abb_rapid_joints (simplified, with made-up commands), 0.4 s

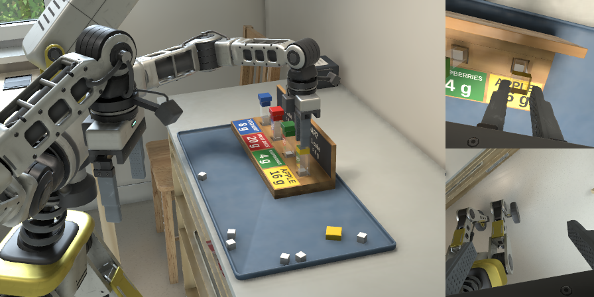R joints 158 69 -112 119 133 -115 55, 260 -292 1177, 0 0 -100, 0 -100 0, 110. L joints 89 55 -81 90 90 -99 57, 483 306 976, 0 0 -100, 38 -93 0, 25. Torso joints 386. Base. Camera 548 -1032 1624, -17 88 -45, 99 16 -6
T_ROB_R: MoveAbsJ [158.3,69.0,-111.7,119.0,132.8,-115.1,55.2], v10, fine, tool0;
T_ROB_R: g_MoveTo 110.0;
T_ROB_L: MoveAbsJ [89.4,54.5,-80.6,89.7,89.7,-98.9,57.1], v10, fine, tool0;
T_ROB_L: g_MoveTo 25.1;
Set_torso [385.6];
Set_base [0.0,0.0,0.0];

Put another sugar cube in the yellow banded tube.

T_ROB_L: MoveAbsJ [89.9,54.4,-80.3,90.0,90.0,-99.6,57.6], v10, fine, tool0;
Set_base [0.1,0.1,0.0];
